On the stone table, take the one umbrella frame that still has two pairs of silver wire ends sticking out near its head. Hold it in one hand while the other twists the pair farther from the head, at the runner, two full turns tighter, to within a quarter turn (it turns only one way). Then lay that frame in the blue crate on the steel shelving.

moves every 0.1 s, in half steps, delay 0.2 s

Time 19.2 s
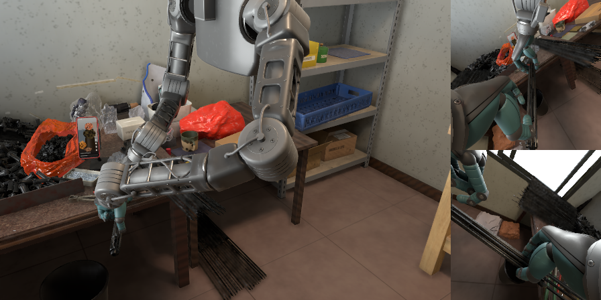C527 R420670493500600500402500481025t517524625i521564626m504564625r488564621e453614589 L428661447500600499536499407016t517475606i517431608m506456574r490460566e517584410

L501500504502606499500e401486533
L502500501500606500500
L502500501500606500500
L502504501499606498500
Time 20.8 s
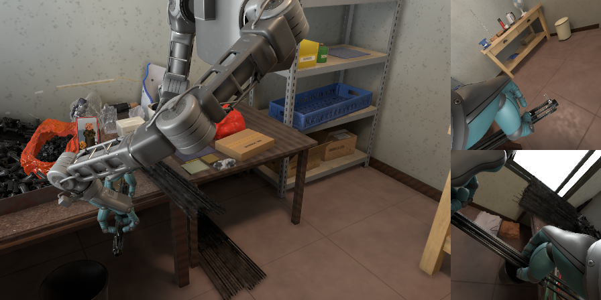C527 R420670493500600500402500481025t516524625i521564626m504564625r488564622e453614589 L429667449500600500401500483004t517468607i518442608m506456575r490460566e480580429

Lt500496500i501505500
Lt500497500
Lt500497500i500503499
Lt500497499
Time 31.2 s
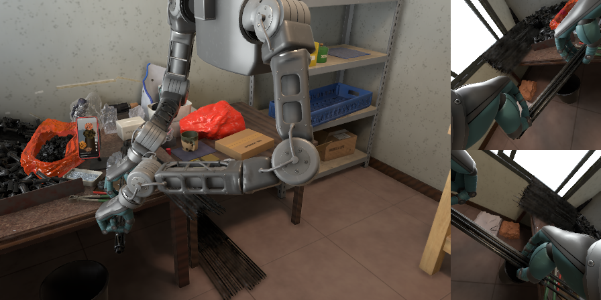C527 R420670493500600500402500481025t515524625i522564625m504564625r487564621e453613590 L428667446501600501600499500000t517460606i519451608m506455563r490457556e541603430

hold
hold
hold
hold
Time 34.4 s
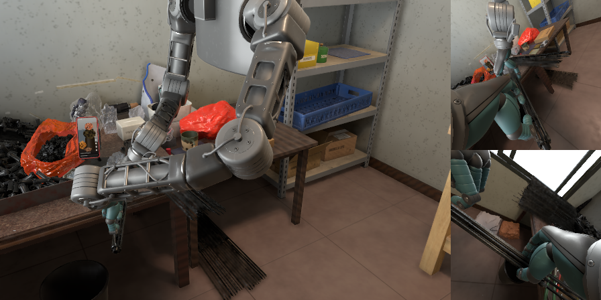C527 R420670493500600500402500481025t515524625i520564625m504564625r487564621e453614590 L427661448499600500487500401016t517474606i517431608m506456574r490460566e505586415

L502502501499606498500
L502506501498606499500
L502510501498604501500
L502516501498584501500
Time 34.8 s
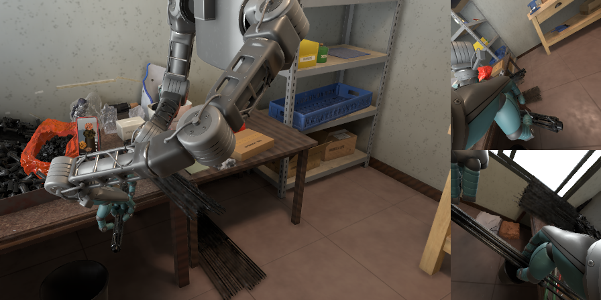C527 R420670493500600500402500481025t515524625i520564625m504564625r487564621e453614589 L428662449500600501420500440016t517475606i517431608m506456574r490460566e487582424

L504524499499560498500t500497500i500505500
L502524499499532498500
L500518500t500497500i500505500
L500510500498502501500t500497500i501505500
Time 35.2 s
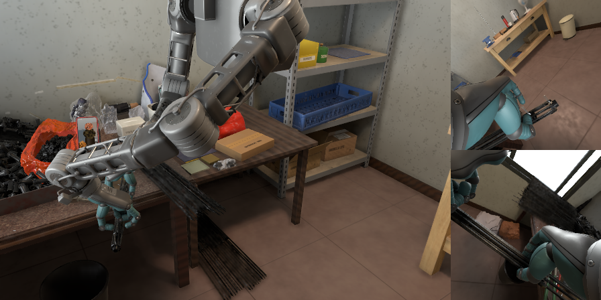C527 R420670493500600500402500481025t515524625i520564625m504564625r487564621e453614589 L428666449500600501402500483012t517473606i517435608m506456574r490460566e481581430

Li501505500
Lt500497500i501505500
Lt500497500i500505500
Lt500497500i500505500
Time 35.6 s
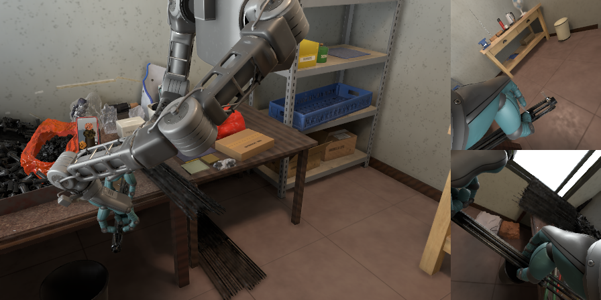C527 R420670493500600500402500481025t515524625i520564625m504564625r487564621e453614590 L428667449500600500401500484006t517469606i518440608m506456574r490460566e481582430

Lt500497500i500505500
Lt500497500i501505500
Lt500496500i500505500
Li500503499
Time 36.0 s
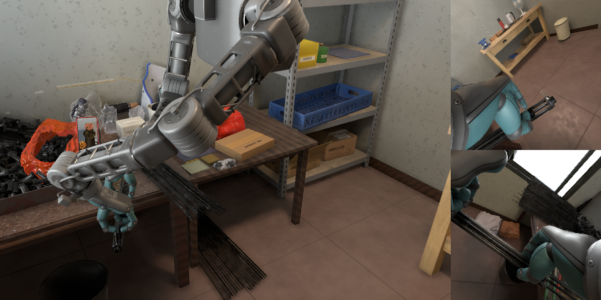C527 R420670493500600500402500481025t515524625i520564625m504564625r487564621e453614590 L428667449500600500401500483000t517466607i519446608m506456574r490460566e481582430

Lt500501499i500501499
Lt501493496i502508495m500500498r500499499
Lt502485490i503515489m500500497r500500497
Lt504479486i505519485m500500497
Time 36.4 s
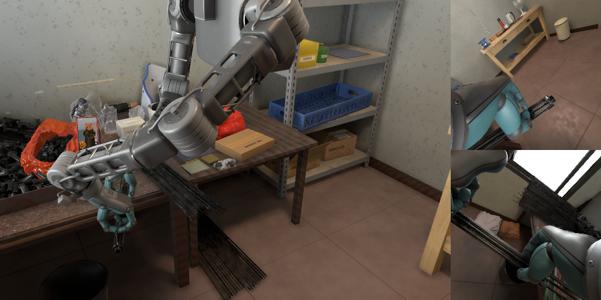C527 R420670493500600500402500481025t515524625i520564625m504564625r487564621e453614590 L428667449500600500401500483000t517464606i519449607m507456574r490460566e481582430

Lm500500497r500500497
Lt504478486i505519484m500500497r500500497
Lt503481489i504517487m500500497r500500497
Lt502486492i503513490m500500497r500500497
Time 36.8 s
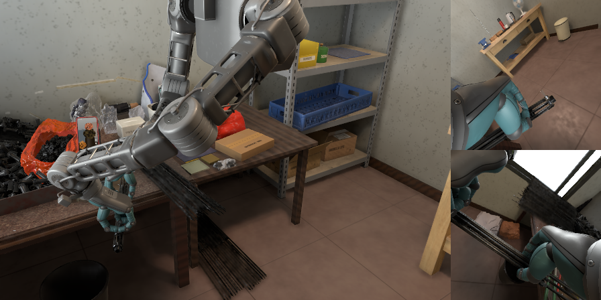C527 R420670493500600500402500481025t515524625i520564625m504564625r487564621e453614590 L428667449500600500401500483000t517462606i519450607m507456570r490460562e481582430

Lt501490494i502510493m500500497r500499497
Lm500500497
Lm500500497r500499497
hold
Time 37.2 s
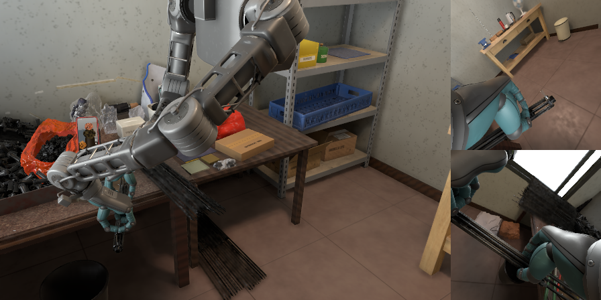C527 R420670493500600500402500481025t515524625i520564625m504564625r487564621e453614590 L428667449500600500401500483000t517462606i520450608m507456566r490459558e481582430

L499500498m500499498r500499498
hold
hold
L499500498500480500500
L499500498500456500500e511502489
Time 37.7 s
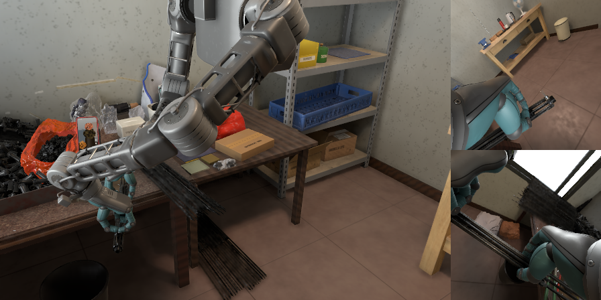C527 R420670493500600500402500481025t515524625i520564625m504564625r487564621e453614589 L428667449500600500401500483000t517462606i520450608m507455563r490458556e480582431

L499500498500428500500t502489494i502511492m500500499r499499500
L497500497500406500500t503487492i503513490
L499500496500396500500t503485491i503515488
L499500496500392500500t503483489i504517486e574516453
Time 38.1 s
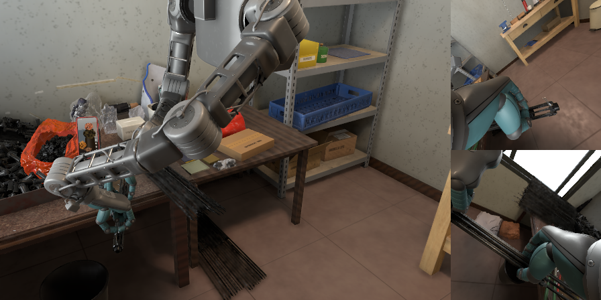C527 R420670493500600500402500481025t515524625i520564625m504564625r487564621e453614589 L428667449500600500421500438000t517462606i519450608m507455563r489457556e486584427

L499500496500392500500t504481487i505518484
L498498494500392500500t504479485i505520482
L499498496500394500500t504479486
L501500496500394500500
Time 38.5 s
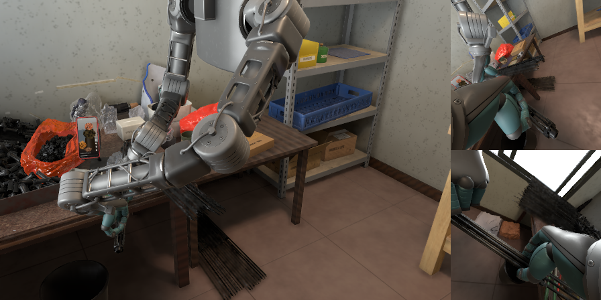C527 R420670493500600499402500481025t515524625i520564625m504564625r487564621e453614589 L427667448500600500489500401000t517462606i519450608m507455562r489457556e504587417

L501500496500394500500
L501498496500398500500e591512492
L499496498501402502500e589534522
L498498499501406502500e586560560
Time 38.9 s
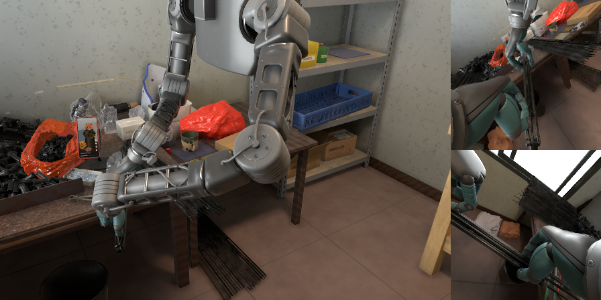C527 R420670493500600500402500481025t515524625i520564625m504564625r487564621e453614590 L427667447501600499562499421000t517462606i519450608m507455562r489457556e523590413

L499500498501406502500e576566581
L501500498498406501500
L500498494498414501500
Ri500489497m500494498 L498496494499430502500
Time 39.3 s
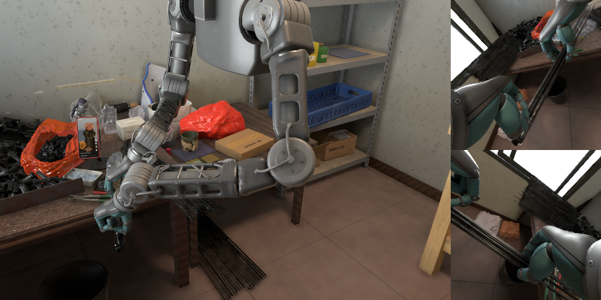C527 R420670494500600500402500481025t515524624i520564625m504564625r487564621e453614590 L427667446501600500598499480000t517462606i519450608m507455562r489457556e539602428

L501498496499452502500t504480486
L501500498498476501500t504482488i505518484
Lt503486492i503515488m500499499r500499499
Lt503490495i503512491
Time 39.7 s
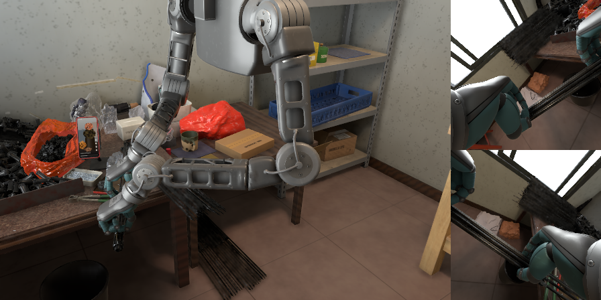C527 R420670494500600500402500481025t515524624i521564625m504564625r487564621e453614589 L428667446500600500599500517000t517462606i519450608m507455562r489457556e542608440

Lt503488493i503513489
Lt502492496i502509494
Lt500498499i501501499
Lt500502500i500498501
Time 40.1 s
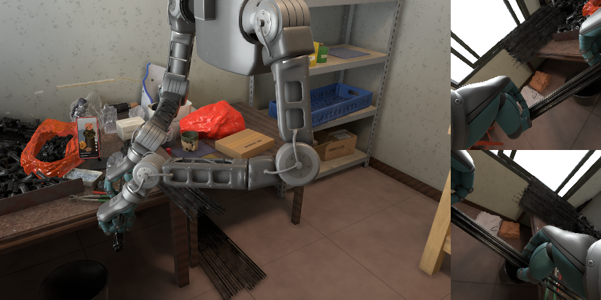C527 R420670493500600500402500481025t515524624i521564625m504564625r487564621e453614590 L428667446500600500599500517000t518462606i519450608m507454562r489456555e542608440

Lt499504500i499496501
Li499497501
hold
Lt500498500i500498500m500501501r500501501
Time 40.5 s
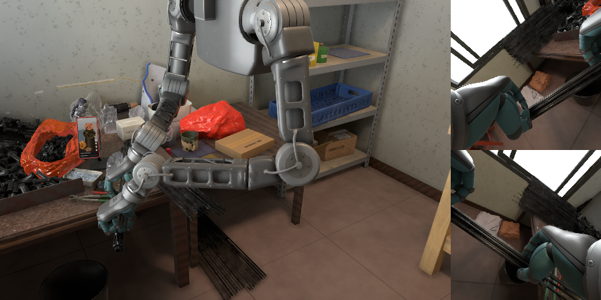C527 R420670494500600500402500481025t515524624i521564625m504564625r487564621e453614590 L428667445500600500599500517000t517465606i519447609m507454562r489456555e542608440

Li500496499m500502506r500503505
L500492500t501506500i499488499m500502507r501503506
L500476500t500511501i498486499m499499507r501502508
L501458498m499500506
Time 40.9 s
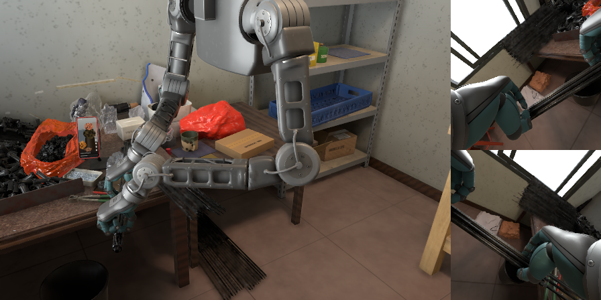C527 R420670494500600500402500481025t515524624i521564625m504564625r487564621e453614590 L428667445500600500599500517001t517465606i519442608m507456566r489459559e542608440

L504442493t500505500m500500505r500500504
L512434482500502500500m500501504r500500502
L522436465500504500500r500500502
L531442446500508500500
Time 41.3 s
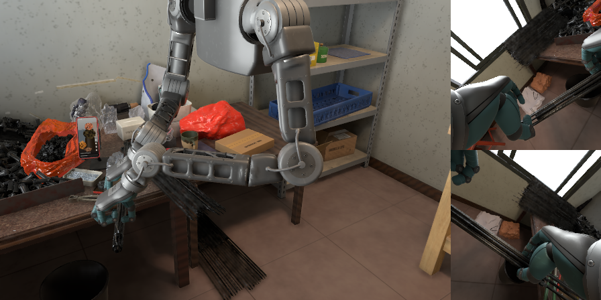C527 R420670494500600500402500481025t515524624i521564625m504564625r487564621e453614590 L429655444500600500599500517016t517474607i517431608m506456573r490459565e544606437

L543446428499510498500
R497494505501502502500 L549448419499510498500
R493482519502506506500 L550450416502512499500i500501500
R485468535501508510500e493494529 L547454421502512499500e549436450
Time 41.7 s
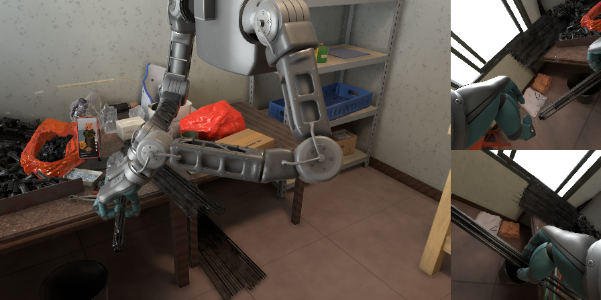C527 R420670494500600500402500481025t515524624i521564625m504564625r487564621e453614590 L437643429500600499599500510016t517475606i517431608m506456574r490459566e552597424

R477454552500512515500e491490542 L541460431500508500500
R472444566501516518500 L532468448500506500500
R469438570501518520500 L523476463500506500500
R469436570499518521500 L514486475
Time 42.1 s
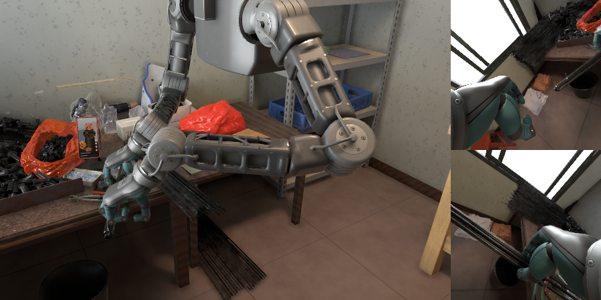C527 R415660504489599500401489490025t515524624i520564625m503564625r487564621e452612598 L446634414500600500600500503016t517475606i517432608m506456574r490459566e561584415

R467436571499518521500 L505494488
R468436573501518520500e492480548
R468436573501520520500e487478545
R469438568499518521500
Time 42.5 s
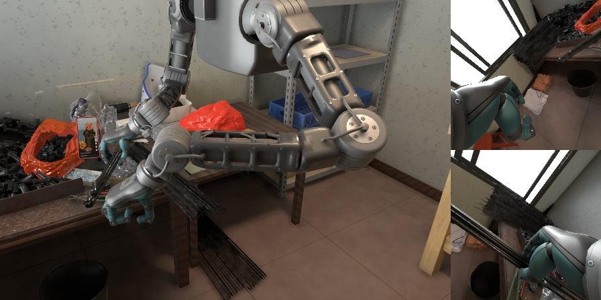C527 R408646520474597503403474503025t515524624i520564625m503564625r487564621e452608609 L448632410500600500600500502016t517475606i517432608m506456574r490459566e563581413

R473442561501516520500
R477452554502514516500
R482464540501512512500m501493497
R488478526500508508500
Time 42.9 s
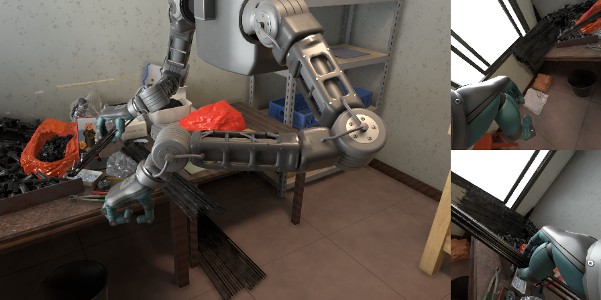C527 R401633534462592507409461515025t515524624i520564625m503564625r487564621e450603618 L448632410500600500600500502016t517475606i517432608m506456574r490459566e563581413

R494490510
hold
hold
hold
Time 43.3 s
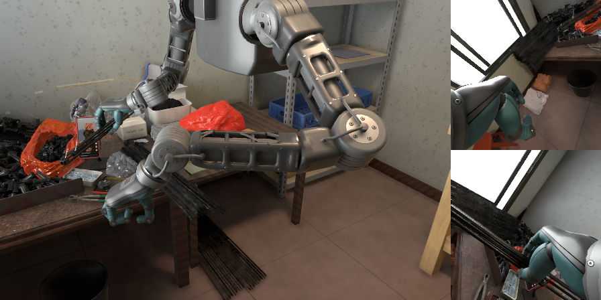C527 R400630537459591508411458518025t515524624i520564625m504564625r487564621e450602620 L448632410500600500600500502016t517475606i517432608m506456574r490459566e563581413

hold
hold
B499500499
B495500496
B491500492
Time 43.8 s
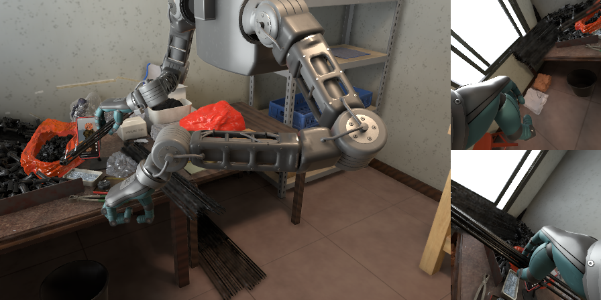C527 R400630537459591508411458518025t515524624i520564625m504564625r487564621e450602620 L448632410500600500600500502016t517475606i517432608m506456574r490459566e563581413

B486500488
B481500484
B477500481
B473499477
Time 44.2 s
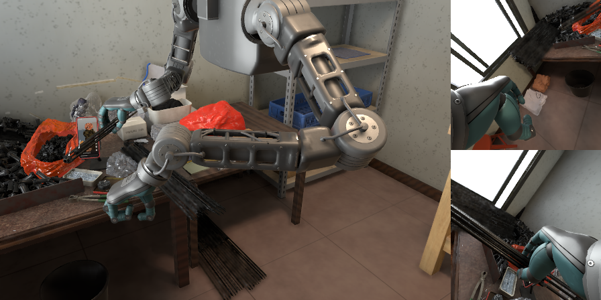C527 R404630543459591509412458520025t515524624i520564625m504564625r487564621e458602625 L449632414500600500600500499016t517475606i517432608m506456574r490459566e564581414

B468498474
B464497471
B460496468
B456495465
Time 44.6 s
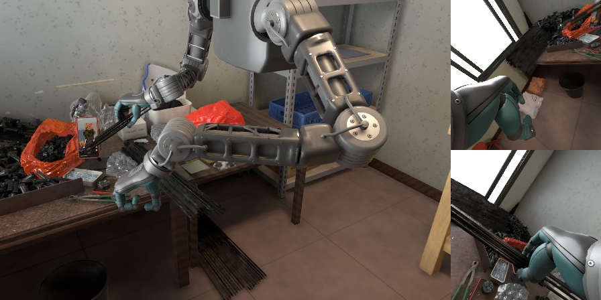C527 R415630557460591512413458527025t515524624i520564625m504564625r487564621e477602636 L451631426500600500600500492016t517475606i517432608m506456574r490459566e566581418

B452494462
B448491460
B445488457
B442487455
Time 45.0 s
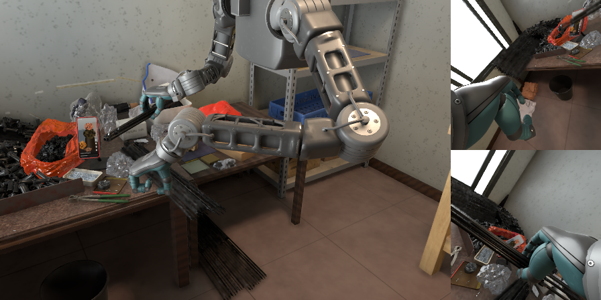C527 R435630579461591517417458536025t515524624i520564625m504564625r487564621e506602652 L456632445500600500598500481016t517475606i517432608m506456574r490459566e570581425

B440484453
B438480452
B435478450
B434475449
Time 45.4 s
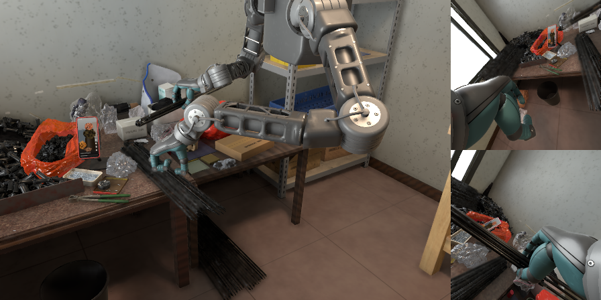C527 R463631607464591522423458547025t515524624i520564625m504564625r487564621e543602670 L465632471500600500595500468016t517475606i517432608m506456574r490459566e574581436

B434471448
B434468448
B435465447
B436462447
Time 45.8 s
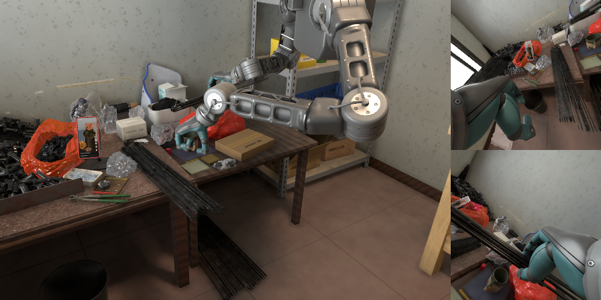C527 R497630639468591527431458559025t515524624i520564625m504564625r487564621e587602689 L478632504500600500588500453016t517475606i517432608m506456574r490459566e581581453

B437460447
B440458447
B443456447
B446455449
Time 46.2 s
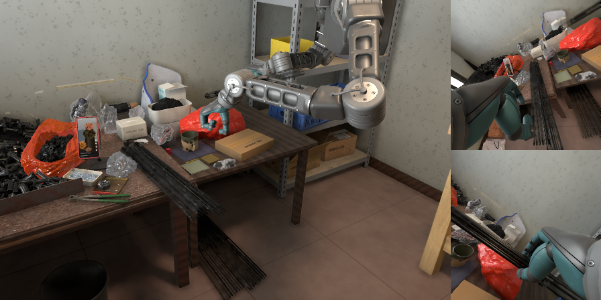C527 R536630670473591532441458569025t515524624i520564625m504564625r487564621e632602705 L495632540500600500580500440016t517475606i517432608m506456574r490459566e588581474

B449454450
B452454451
B456454453
B460455455
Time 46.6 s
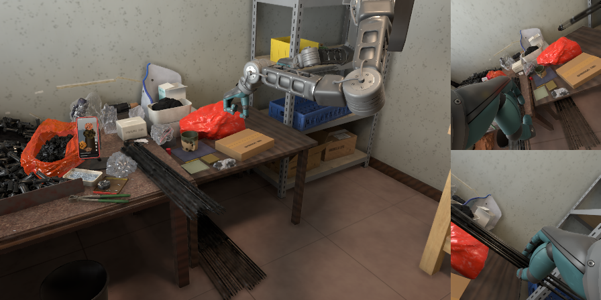C527 R575630698478591536453458577025t515524624i520564625m504564625r487564621e674602718 L514632576500600500569500428016t517475606i517432608m506456574r490459566e595581496

B464456457
B468458459
B471460461
B475462464
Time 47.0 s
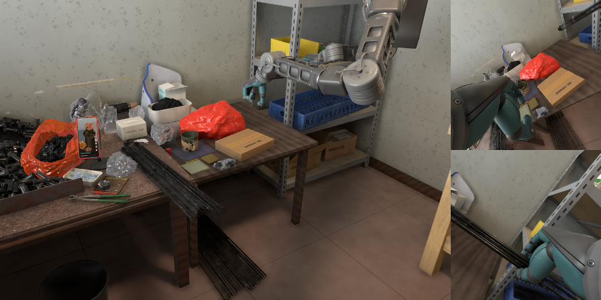C527 R609631720483591539464458583025t515524624i520564625m504564625r487564621e709602727 L532632607500600500559500419016t517475606i517432608m506456574r490459566e601581517

B478465467
B481468470
B484471473
B486475477
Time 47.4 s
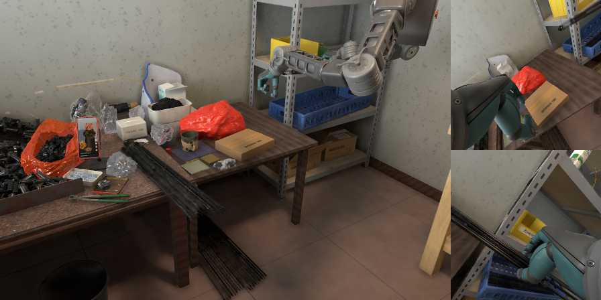C527 R636630736487591540473458586025t515524624i520564625m504564625r487564621e735602731 L548632632500600500550500413016t517475606i517432608m506456574r490459566e606581534

B489479480
B492482484
B495489487
B498496491
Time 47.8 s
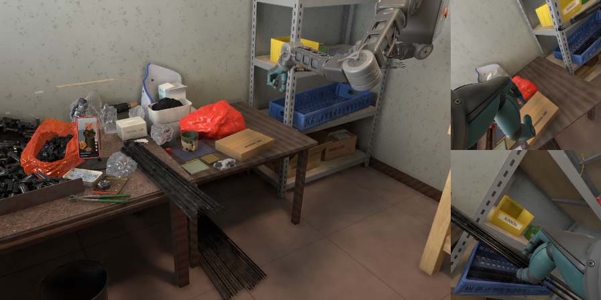C527 R653631744490591541479458588025t515524624i520564625m504564625r487564621e750602734 L558632647500600500544500410016t517475606i517432608m506456574r490459566e609581545

B500500494
hold
hold
hold
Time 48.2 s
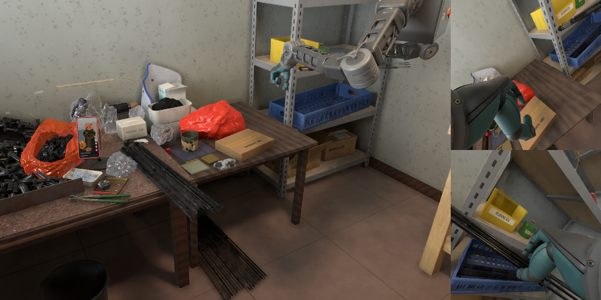C527 R657631746491591541481458589025t515524624i520564625m504564625r487564621e753602733 L559632651500600500542500409016t517475606i517432608m506456574r490459566e608581547

hold
hold
R500500500
R500506500e500506500 L500506500e500506500
